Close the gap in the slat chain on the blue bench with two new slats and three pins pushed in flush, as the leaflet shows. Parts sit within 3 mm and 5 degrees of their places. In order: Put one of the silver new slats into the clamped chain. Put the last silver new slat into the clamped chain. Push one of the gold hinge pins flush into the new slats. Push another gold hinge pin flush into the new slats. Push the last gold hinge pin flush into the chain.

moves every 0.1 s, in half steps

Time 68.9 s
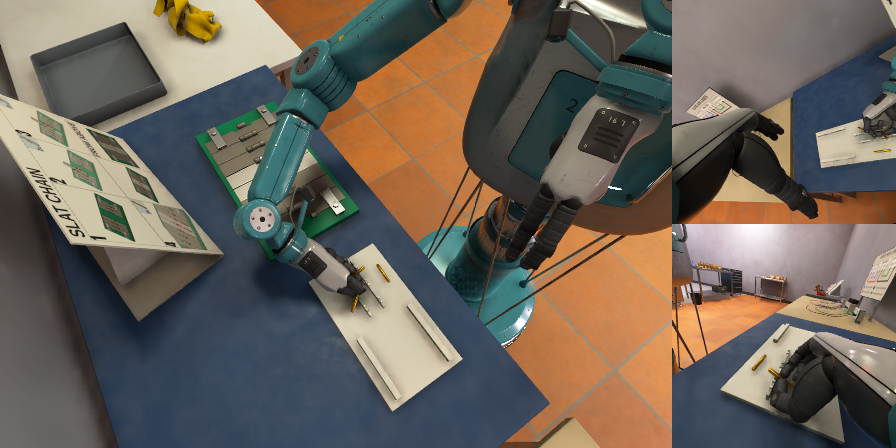C560 R505670320553583520552487416000t518537607i519556608m506544574e491614391 L553592307500600500549500587096t515512623i521394624m504394625e611556273

Ri500495499
Rt500498499i500499499
Rt501501498i501498498m500500499
Rt501504497i501496497m500500497
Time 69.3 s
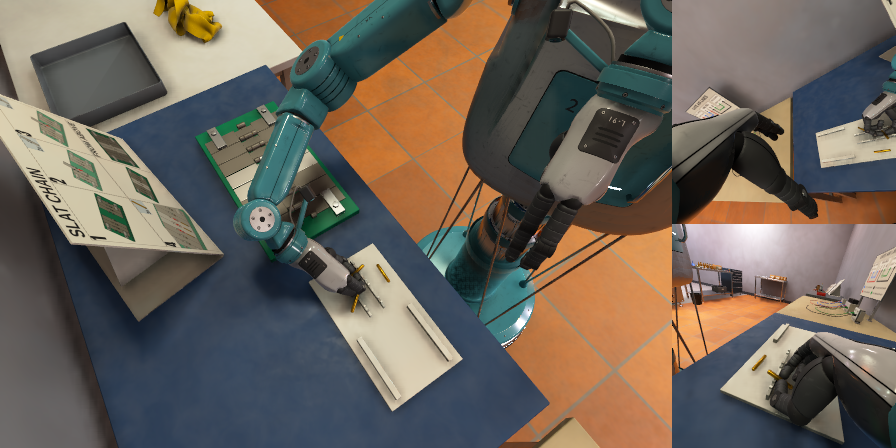C560 R505670320553583520552487416000t518536606i519553608m506544574e491614391 L553592307500600500549500587096t515512623i521394624m504394625e611556273

Rt501505497
Rt500505498i500495498m500500497
R500496500i501495498m500500497
R500492500m500500497e492492502
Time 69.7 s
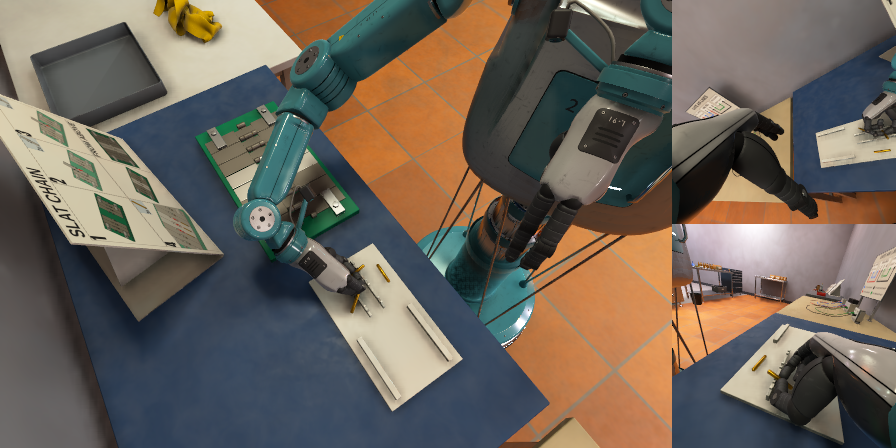C560 R505670320553583520552487416000t518537606i519553608m507544570e491614392 L553592307500600500549500587096t515512623i521394624m504394625e611556273

R500488500t500505498m500500497
R500484500m500500497
R500484500
R500488500i500495497m500500497
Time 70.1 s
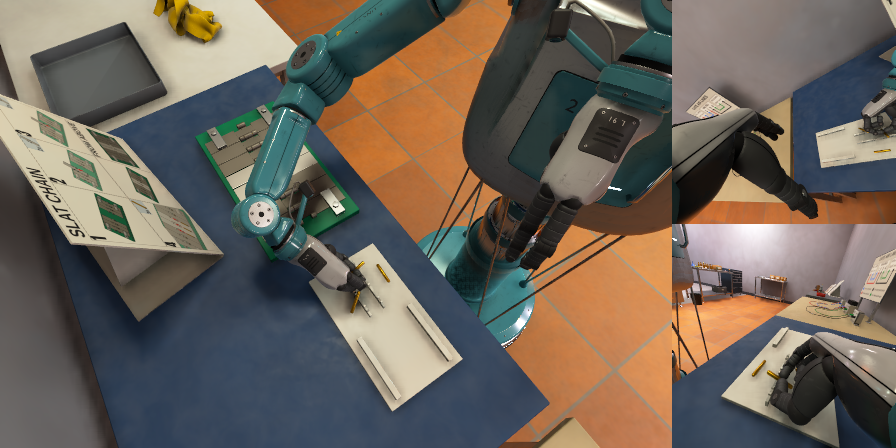C560 R505667320553583520552487416000t518537606i520553608m507544566e489612393 L553592307500600500549500587096t515512623i521394624m504394625e611556273

R500492500
R500494500t501506497m500500497
hold
hold
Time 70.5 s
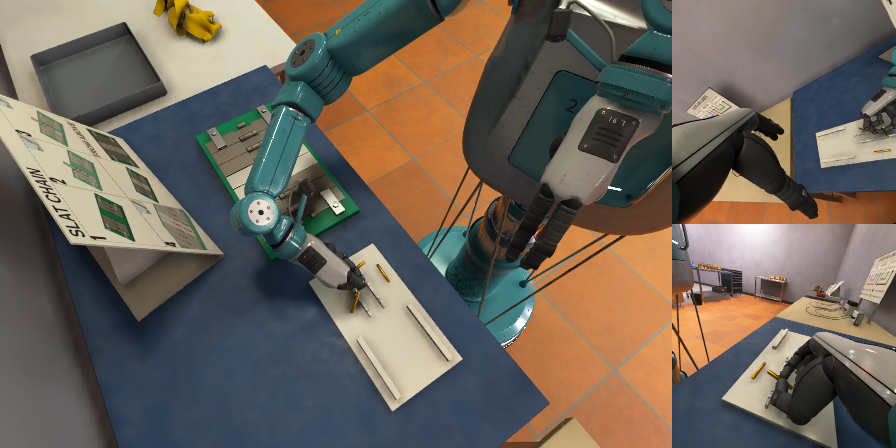C560 R505666320553583520552487416000t518537606i519553608m507544563e489612393 L553592307500600500549500587096t515512623i521394624m504394625e611556273

Rt500505498m500501499
hold
hold
R496498508
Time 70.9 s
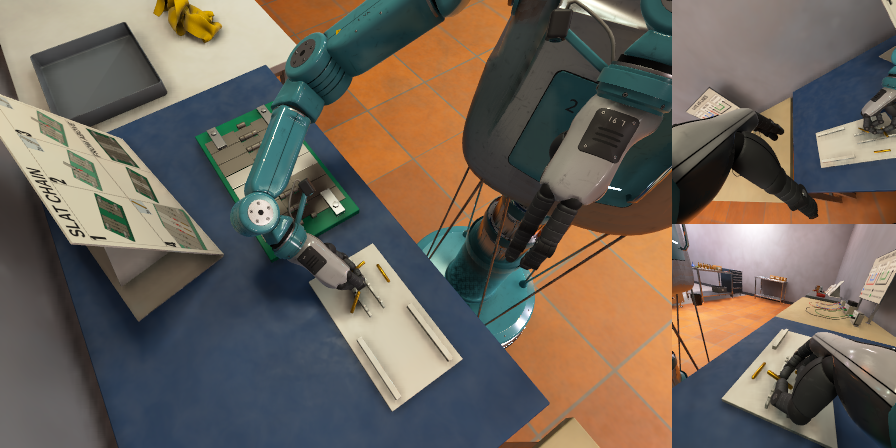C560 R505666320553583520552487416000t518537606i519553608m507545563e489612393 L553592307500600500549500587096t515512623i521394624m504394625e611556273

R490494522498500502500
R476482544496500508500
R467470564494500510500
R463466576492500510500
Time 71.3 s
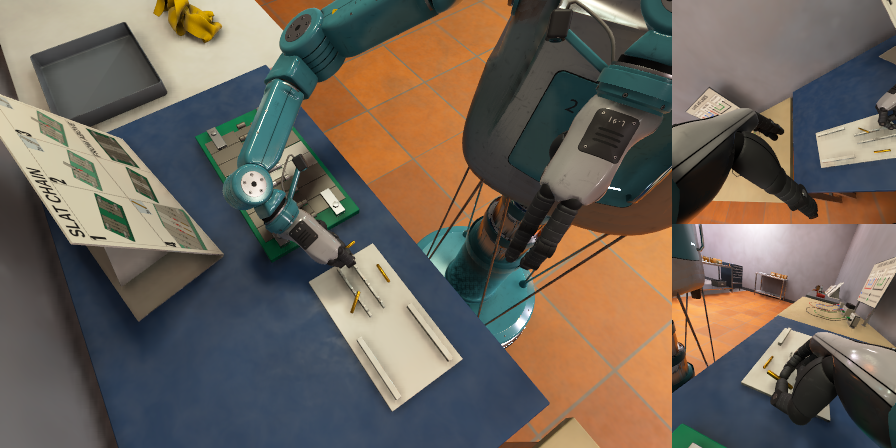C560 R500661331548586517553487416000t518537606i519553608m507545563e487607403 L553592307500600500549500587096t515512623i521394624m504394625e611556273

R461470578492500510500
R459482578492502512500
R461494580492502512500
R461498580494500512500
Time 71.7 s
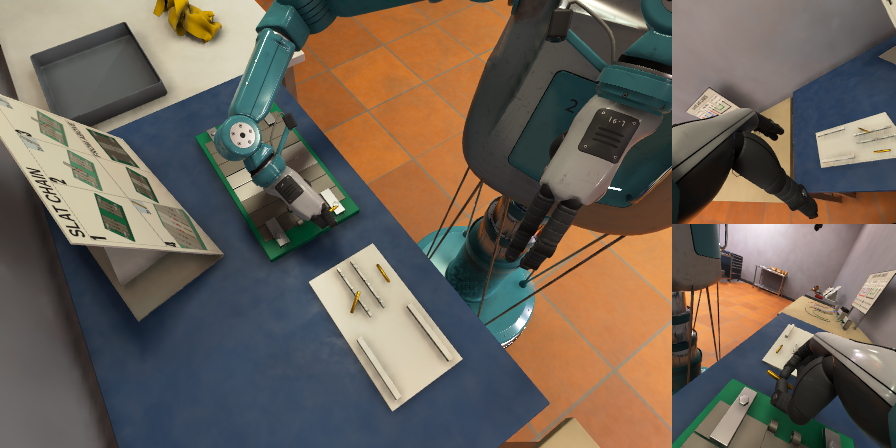C560 R491658348540591511553487416000t518537606i519553608m507545563e484595419 L553592307500600500549500587096t515512623i521394624m504394625e611556273

R459500578494500510500e490422542
R461504578492500510500e490416532
R459510580492500512500
R461526580494500512500
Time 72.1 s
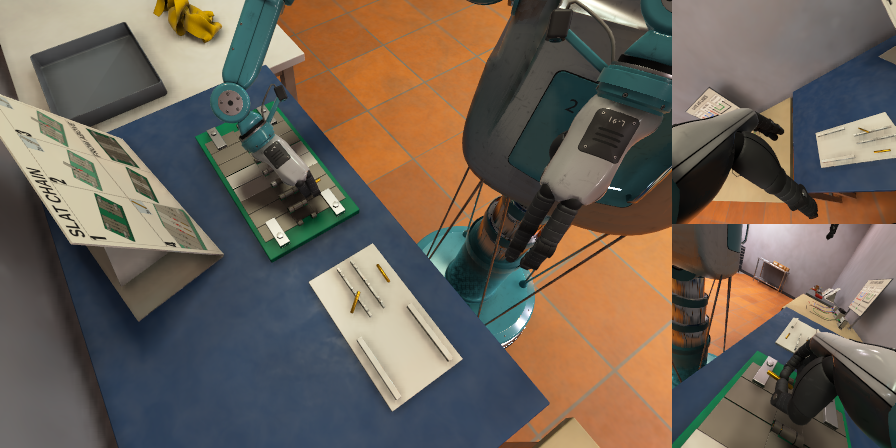C560 R482660365532595505554487417000t518537606i519553608m507545563e482577427 L553592307500600500549500587096t515512623i521394624m504394625e611556273

R461542576494500512500
R467542568494500510500
R473534556494500508500
R484522532
